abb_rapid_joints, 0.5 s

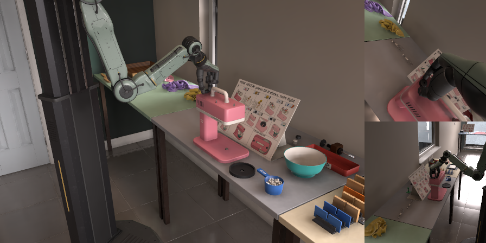R joints -50 7 115 17 -89 -24, 343 426 1071, 1 0 -100, 20 98 0, 15, tips 20 32 148, 21 79 150, 9 52 80, -13 50 72. Torso joints 833. Base. Camera 1038 -950 1549, -48 79 -39, 86 51 -3
MoveAbsJ [-49.6,7.2,115.5,16.8,-89.0,-24.3], vmax, fine, tool0;
g_MoveTo 14.7;
Set_thumb [19.8,32.2,148.4];
Set_index [20.7,79.4,149.7];
Set_middle [8.5,52.5,80.4];
Set_ring [-13.4,49.9,71.7];
Set_torso [832.6];
Set_base [0.0,0.0,0.0];

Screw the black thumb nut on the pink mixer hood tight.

MoveAbsJ [-44.3,15.7,104.0,35.3,-102.6,-56.8], vmax, fine, tool0;
g_MoveTo 3.2;
Set_thumb [20.3,38.1,147.4];
Set_index [20.8,75.3,148.7];
Set_middle [7.9,52.6,88.7];
Set_ring [-13.5,48.9,79.9];
